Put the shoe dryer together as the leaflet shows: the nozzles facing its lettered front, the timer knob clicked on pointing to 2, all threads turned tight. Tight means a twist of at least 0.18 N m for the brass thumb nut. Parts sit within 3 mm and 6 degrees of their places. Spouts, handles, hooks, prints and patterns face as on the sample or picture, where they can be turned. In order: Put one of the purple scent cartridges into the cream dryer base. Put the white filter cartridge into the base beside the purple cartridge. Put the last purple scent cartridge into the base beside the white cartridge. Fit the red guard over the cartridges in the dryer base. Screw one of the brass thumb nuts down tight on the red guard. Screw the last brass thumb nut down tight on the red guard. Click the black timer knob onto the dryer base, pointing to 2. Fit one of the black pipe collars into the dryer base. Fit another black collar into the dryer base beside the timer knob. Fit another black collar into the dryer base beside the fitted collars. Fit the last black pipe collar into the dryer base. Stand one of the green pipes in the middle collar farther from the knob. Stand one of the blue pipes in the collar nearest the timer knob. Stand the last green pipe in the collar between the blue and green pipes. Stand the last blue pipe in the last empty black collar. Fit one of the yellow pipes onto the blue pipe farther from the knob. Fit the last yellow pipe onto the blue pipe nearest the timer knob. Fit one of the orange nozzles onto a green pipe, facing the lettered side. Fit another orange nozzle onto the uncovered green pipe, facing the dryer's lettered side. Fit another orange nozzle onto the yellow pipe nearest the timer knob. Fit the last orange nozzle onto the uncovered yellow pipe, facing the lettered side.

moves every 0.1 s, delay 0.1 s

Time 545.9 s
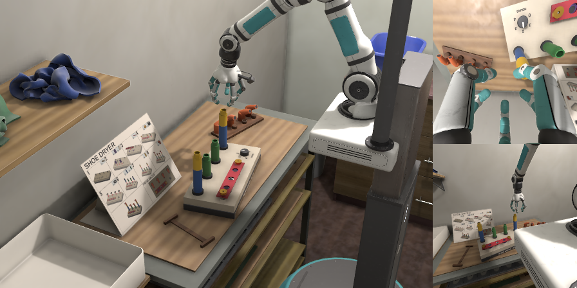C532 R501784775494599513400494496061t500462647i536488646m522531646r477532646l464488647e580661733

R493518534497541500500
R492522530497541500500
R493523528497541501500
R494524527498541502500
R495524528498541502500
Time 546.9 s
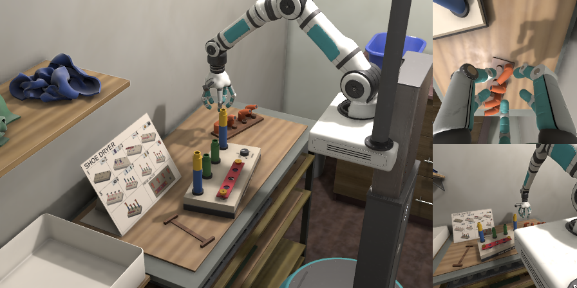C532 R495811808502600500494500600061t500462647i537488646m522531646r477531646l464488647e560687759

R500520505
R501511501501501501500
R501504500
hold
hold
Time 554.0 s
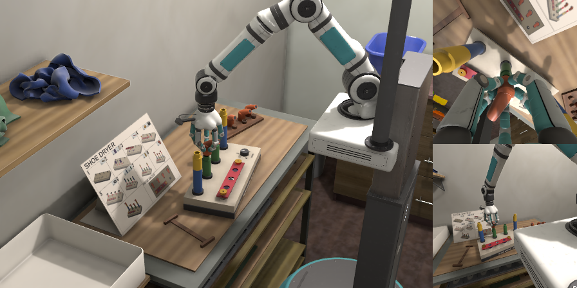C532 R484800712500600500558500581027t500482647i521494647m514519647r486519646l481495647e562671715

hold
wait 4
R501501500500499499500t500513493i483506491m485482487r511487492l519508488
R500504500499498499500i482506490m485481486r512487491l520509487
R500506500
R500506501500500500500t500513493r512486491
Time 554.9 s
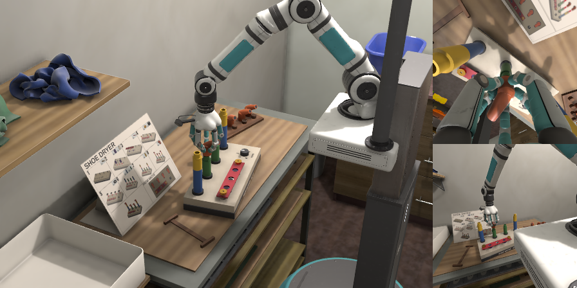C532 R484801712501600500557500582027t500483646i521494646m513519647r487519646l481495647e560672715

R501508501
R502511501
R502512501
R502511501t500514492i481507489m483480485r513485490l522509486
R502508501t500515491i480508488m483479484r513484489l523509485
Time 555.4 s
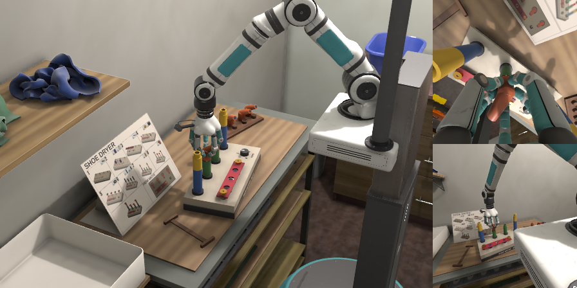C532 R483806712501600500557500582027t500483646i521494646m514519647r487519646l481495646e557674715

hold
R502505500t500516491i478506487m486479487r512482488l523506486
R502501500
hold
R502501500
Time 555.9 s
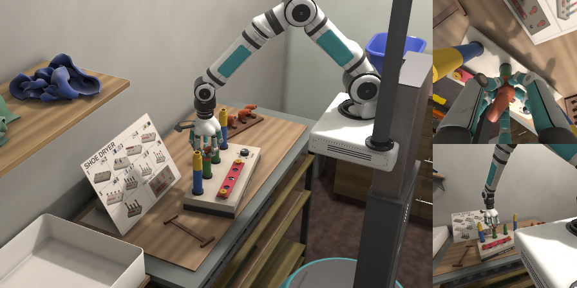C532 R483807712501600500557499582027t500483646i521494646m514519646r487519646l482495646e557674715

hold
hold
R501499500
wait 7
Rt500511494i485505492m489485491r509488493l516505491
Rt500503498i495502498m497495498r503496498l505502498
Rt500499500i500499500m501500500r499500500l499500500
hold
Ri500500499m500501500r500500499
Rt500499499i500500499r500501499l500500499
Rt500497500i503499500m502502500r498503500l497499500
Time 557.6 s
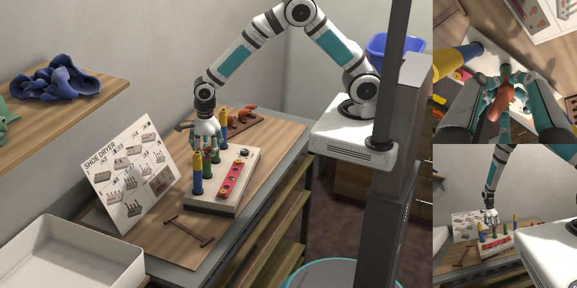C532 R483806712501600500557500582031t500481646i523493647m515521647r485521646l480494647e557674715

Rt500490500i507498500m504506499r495506500l492497500
Rt500489500i508497500m506508499r494507500l490496500
Rt500492500i505498500m503504500r496504501l493497500
Ri501499500m501501500r499501501
Rm499498500
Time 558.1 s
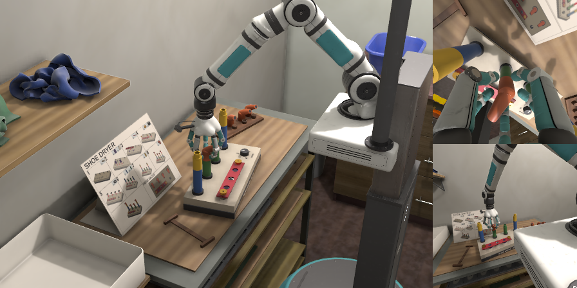C532 R483807712501600500557500582050t500469646i530490646m520527646r480527647l471491646e557674715

Rm498498500r502498500
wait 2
R502498503t500497500i503499500m502502500r499502500l497499500
R503497504t500494500i506498500m504505500r496505500l494498500
R503491503t500493500i506498500m504505500r496505500l494498500
R502484502
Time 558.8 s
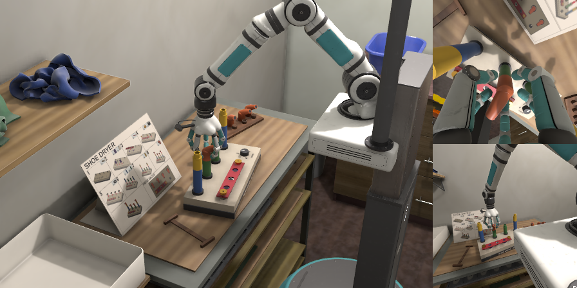C532 R484806713501600500557500582054t500465646i533489646m521528646r479528647l467489646e558674715

R502475504
R503470510
R504472524500502500500
R506478537500505500500
R507484546501506500500
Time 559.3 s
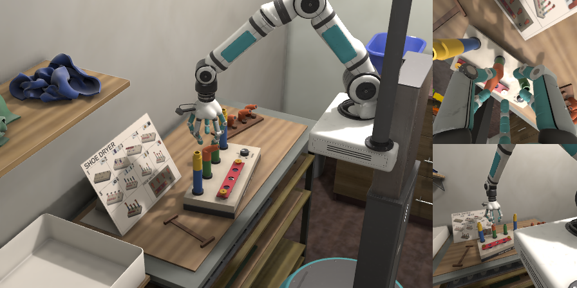C532 R485793721501600500559500581061t500461646i536488646m522531646r478531647l464489647e565668718

R508489550501507500500
R509489551501508500500
R509488551501509500500
R509486550501510500500
R509486550502510499500
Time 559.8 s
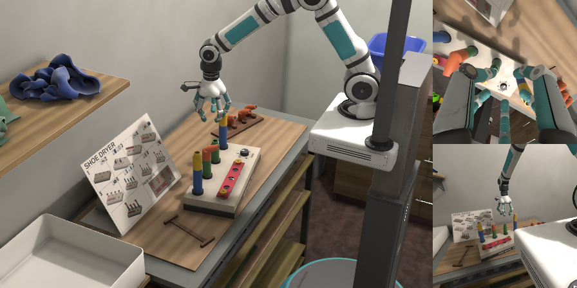C532 R489786748501600500571499571061t500461646i536488646m522531646r478531647l464489647e570666727

R509489550502510500500
R510495551502511500500
R512503551501511500500
R512510550501511500500
R512516548502511500500
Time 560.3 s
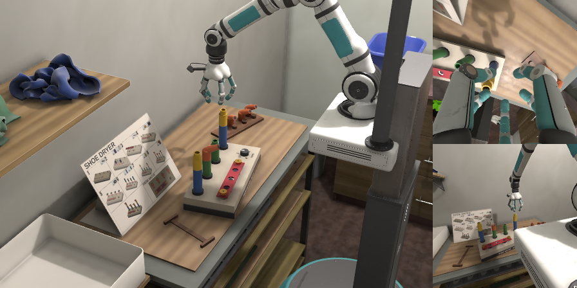C532 R495784776502600502584498555061t500461646i536488646m522531646r478531647l464489647e572666737

R512520546502510500500
R513523545501510499500
R513525544501510499500
R512528543502509500500
R512529541502509500500
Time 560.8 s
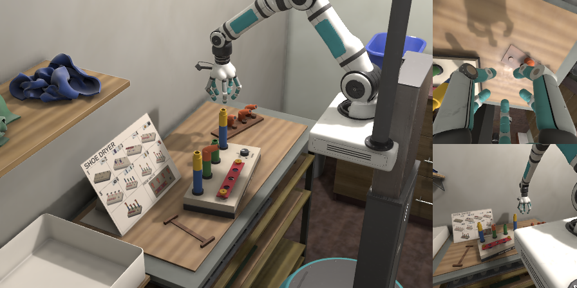C532 R501797801504600503593496537061t500461646i536488646m522531646r478531647l464489647e568674750

R512531539501508500500
R511532536501507500500
R509531529501506500500
R507528521501504500500
R505522513501502500500
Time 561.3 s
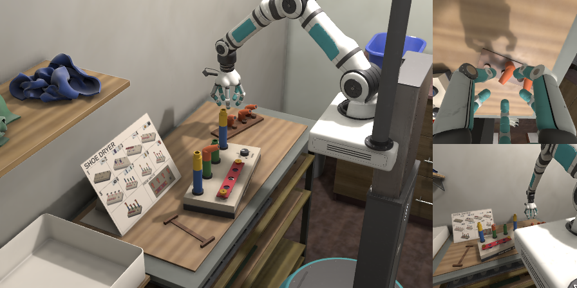C532 R507815821505600504597495524061t500461646i536488646m522531646r478531647l464489647e563687764

R503516506
R502509502
hold
R501499500
hold
hold
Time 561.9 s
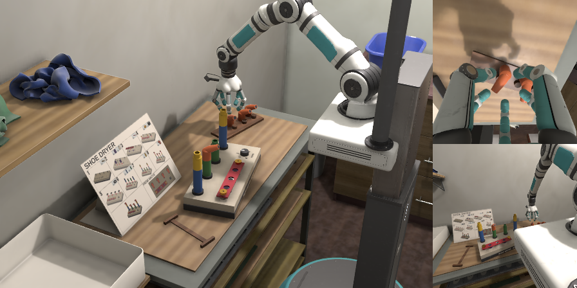C532 R508821823505600504597494523061t500461646i536488646m522531646r478531647l464489647e562692767

hold
hold
R501499499
hold
R500499499
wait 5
R502509500t500503500i497501500m498497500r502497500l503501500
R503519501501501501500t500504500i496501500m497496500r503496500l505501500
R503524502t500504500i496501500r503496500
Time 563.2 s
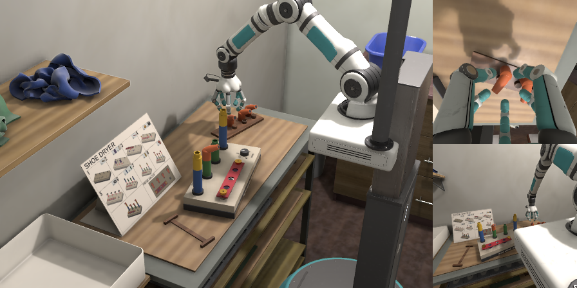C532 R508823823505600504597494523059t500462646i536489646m522530646r478530647l464489646e561693768

R503525502500500500500t500504500i496501500m497496500r503496500l505501500
R502521501t500504500i496501500m497496500r503496500l505502500
R502515500t500504500i496501500m497496500r503496500l505502500
R502508500t500504500i496501500m497496500r503496500l505502500
R502504500t500504500i496502500m497496500r503496500l505502500
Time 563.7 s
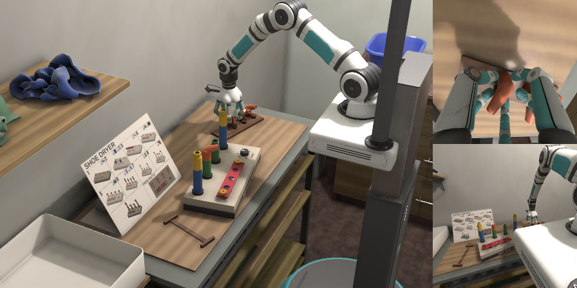C532 R509835824505600505597495522045t500469646i529490646m518524647r482524647l472491647e559700771

R501502500t500504500i496502500m497496500r503496500l505502500
Rt500504500i496502500m497496500r503496500l505501500
R501500500t500504500i495501500m497496500r503496500l505501500
Rt500504500i495501500m497496500r503496500l505502500
Rt500504500i500499500m498498500l501500500
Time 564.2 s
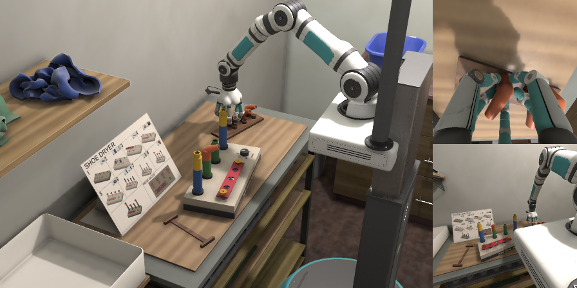C532 R509836824504600505597495522031t500475646i524492647m514519647r486519647l478493647e558701772

Rt500504500i500500499m500500499r500500499
Rt500502499i495502498m497496498r503496498l506502498
Rt500506497i488504495m493490494r507490494l512505494
Rt500510495i482506492m489485491r511485491l518506491
Rt500511494i482506491m489485490r511485490l518507490
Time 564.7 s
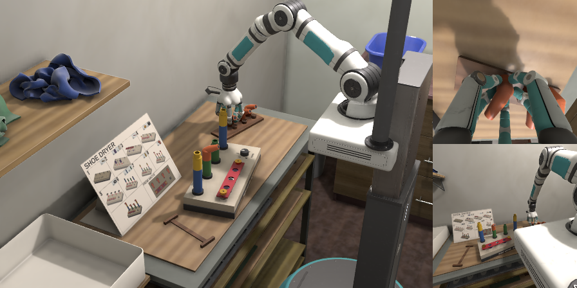C532 R509836824504600505597495522027t500478646i523493647m513517647r488517647l480493647e558701772

hold
Rm489486491
Rt500510495
R500498499
R500492498
R499484495
R495474486
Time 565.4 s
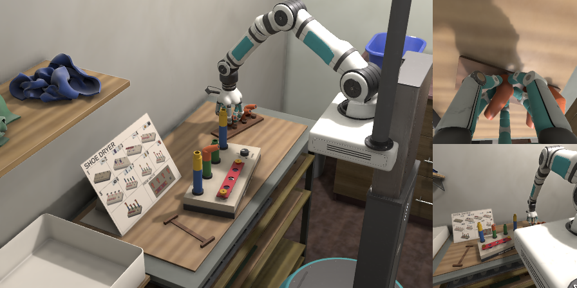C532 R509835824504600505597495522026t500479646i522493646m512517646r488517647l480493647e559700771

R490466477500498500500
R486463470500495500500
R485464465500492500500
R484465463500490500500
R484466462499488500500
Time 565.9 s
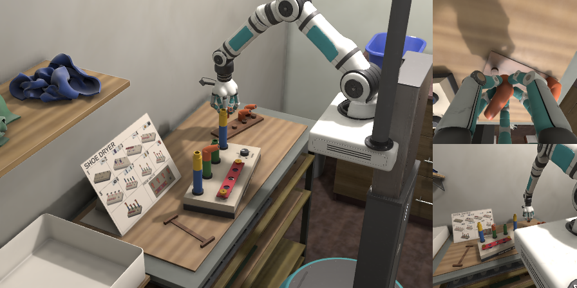C532 R502818811504600506596495529026t500479646i522493646m512517646r488517647l480493647e560687760

R485467462499487500500
R485468462500487500500
R486469461500486500500
R486469460499485500500
R488469459499485500500
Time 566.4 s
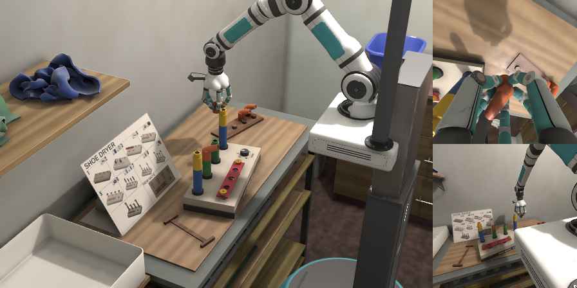C532 R493800790502600507585495552026t500479646i522493646m512517646r488517647l480493647e563676746

R489470458499485500500
R493475456499485500500
R497480453500486500500
R503488451500487500500
R508497450499487500500
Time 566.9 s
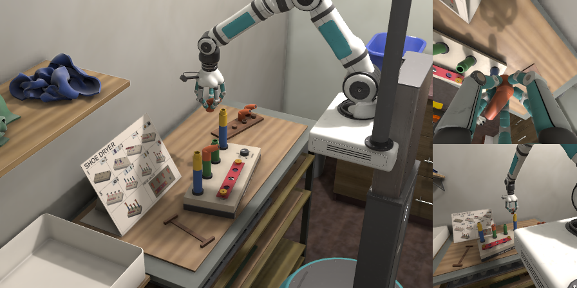C532 R487786765500600507567495574026t500479646i522493646m512517646r488517647l480493647e568668733

R511508452499488500500
R512516457500490500500
R510522467500492500500
R507525478499494500500
R504523489
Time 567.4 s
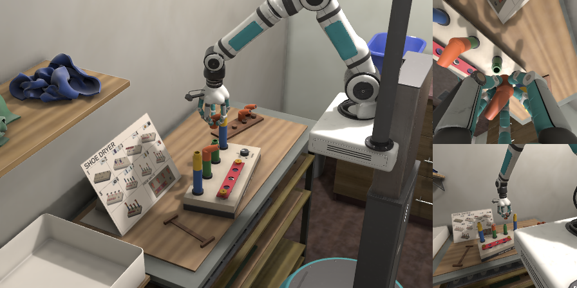C532 R491792740499600507550494586026t500479646i522493646m512517646r488517647l480493647e570665724

R503517496499499500500
R502509499
R502503500r511486491l518508490
hold
hold
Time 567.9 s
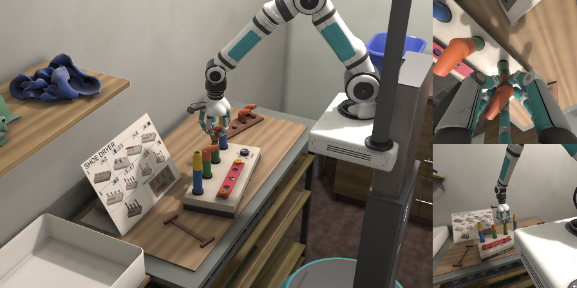C532 R492800737499600506547495588026t500479646i522493646m512517646r488517647l480493647e566668723

hold
hold
hold
R501498501
hold
R502499501
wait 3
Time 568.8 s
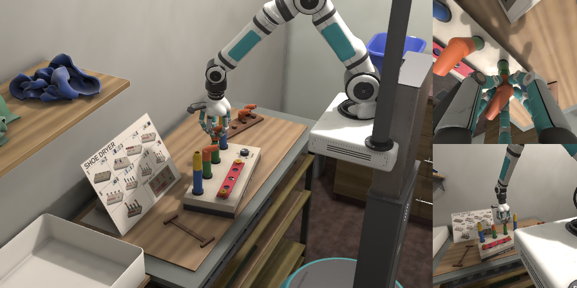C532 R492800737499600506548495588026t500479646i522493646m512517646r488517647l480494647e566668723

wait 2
R500501501499501499500t500513493i479507489m487483489r514482488l522509486
R500504502498502499500t500514492i478508488m486482488r514481487l523509485
R501506502499502499500l524509485
R501507501m486482487r515481486
R501509500
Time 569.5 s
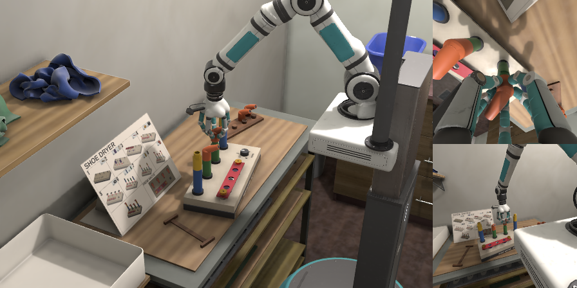C532 R492802738501600505550496587025t500479645i522493646m512517647r488517647l481494647e565669724

R502511500
R502512500
R502511500
R501507500
R502507500
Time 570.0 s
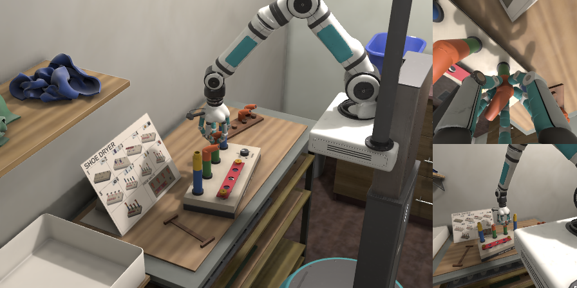C532 R492807737501600505550496587025t500479645i522493646m512517646r488517646l481494647e562671725

R502504500i478507487m486481487r514481486l523507486
R502501500
R502500501
hold
hold
R502499500
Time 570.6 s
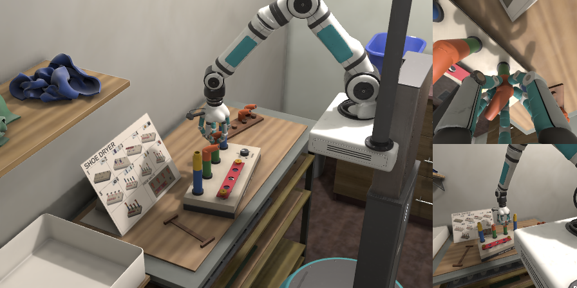C532 R492807737501600505550495587025t500479645i522493646m512516646r488516646l481493647e562671724

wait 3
Rt500509496i486505493m491488493r509488493l514505493
Rt500501499i497501499m498498499r502498499l503501499
Rt500499500i501500500m500501500r500501500l499500500
hold
Rt500500499m500500499r500500499l500500499
Rt500499499i500500499m500500499r499500499l500500499
Rt500496500i503499500m502503500r498503500l496499500
R501499501t500491501i507498500m506508500r494508500l490497500
Rt500493501m505507500r495507500l491497500
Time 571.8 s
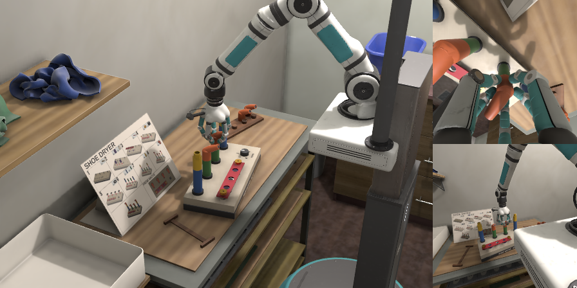C532 R492807737501600505550495587031t500476645i525492647m514519646r486519646l478492647e562671724

Rt500497501i503499500m503504500r497504500l495499500
Rl499500500
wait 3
Rt500497500i502499500m501502500r498502500l498499500
R501497501t500494500i505498500m503505500r496505500l494498500
R501490500t500493500i506498500m504506500r496506500l493498500
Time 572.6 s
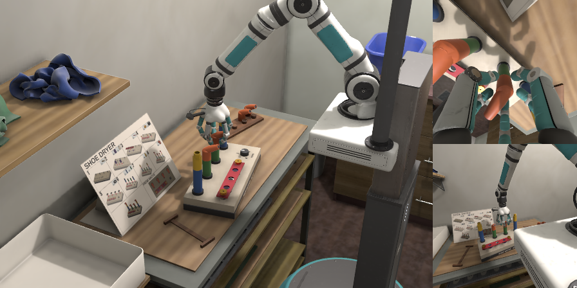C532 R492807737501600505550495587048t500468647i531490647m519526646r481526647l470490647e562671725

R501482500
R503470502i503499500
R504460506499501500500
R508460516499502500500
R512466527500503500500
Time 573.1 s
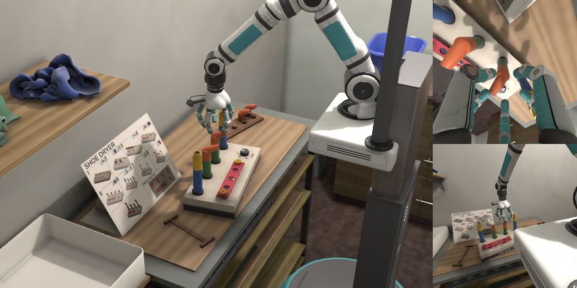C532 R492792739501600504550496586060t500462647i536488647m522531646r478531647l463488647e569666724

R516476539500505500500
R519485547499506500500
R520493550499506500500
R520498551499507500500
R518502551499507500500
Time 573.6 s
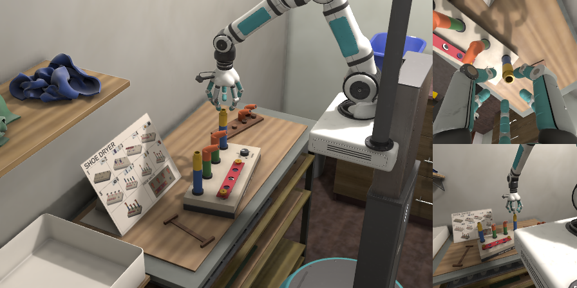C532 R502783763501600502559498581061t500462647i537488647m522531646r478531647l463488647e579661730

R516505552500507500500
R514508552500508500500
R513510552500508500500
R513512552499507500500
R514514551499508500500
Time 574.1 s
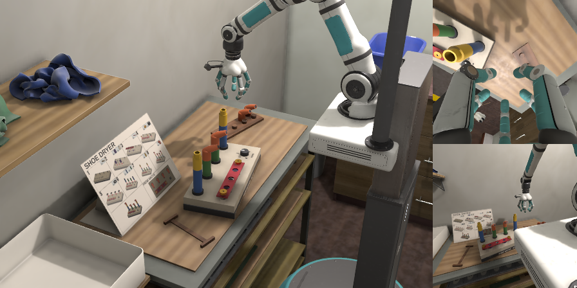C532 R510787791501600500570499571061t500462647i537488647m522531646r478531647l463488647e578665742

R516515550500508500500
R517515549500508501500
R517515548500507501500
R518516548500507500500
R519519547500507500500
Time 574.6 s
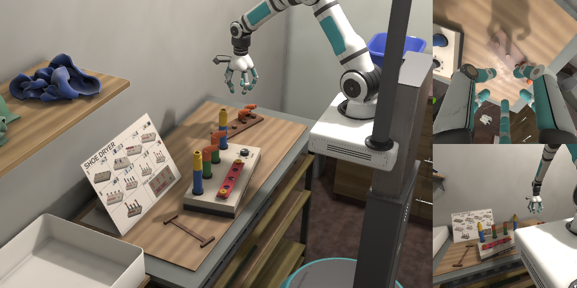C532 R519796819500600498580501560061t500462647i537488647m522531646r478531647l463488647e576673758

R519522546500507501500
R517525543500506501500
R515529539500505500500
R511532530500504500500
R507531520500503501500
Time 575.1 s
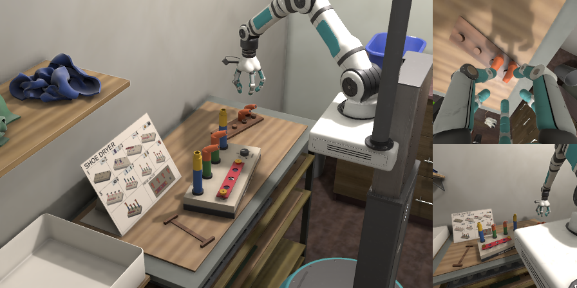C532 R528811842500600496586502551061t500462647i537488647m522531646r478531647l463488647e576687774

R504524510
R502517503
R501509500501500500500
R500503499
R500500499
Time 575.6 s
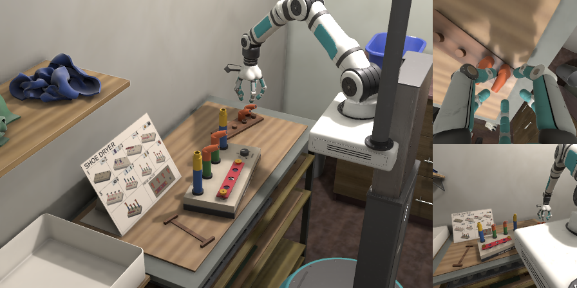C532 R530821847499600496587503549061t500462647i537488647m522531646r478531647l463488647e574696781

hold
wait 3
R500499498
hold
R501499498
hold
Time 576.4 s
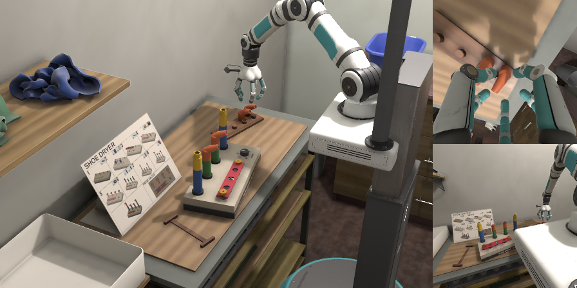C532 R529821847499600497587503549061t500462647i537488647m522531646r478531647l463488647e574696781

hold
hold
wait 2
R500508499t500504500i496501500m498497500r502497500l504501500
R499518500t500505500i495502500m497496500r503496500l505502500
R499524500t500505500i495502500r503496500l505502500
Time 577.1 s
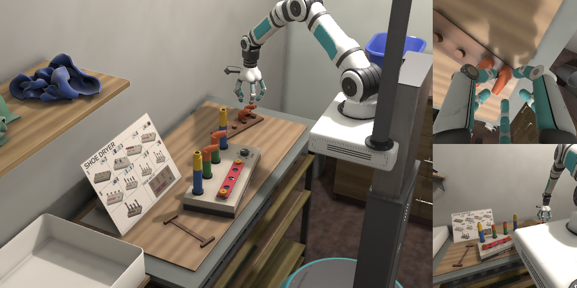C532 R529824846499600496587503549057t500464647i535489647m522530646r478530647l465489647e574697781

R499525499t500505500i495502500m497496500r503496500l505502500
R500521499t500505500i495502500m497496500r503496500l505501500
R500515499t500505500i495502500m497496500r503496500l505501500
R500509498t500505500i495502500m497496500r503496500l505501500
R500504499t500505500i495501500m497496500r503496500l505502500
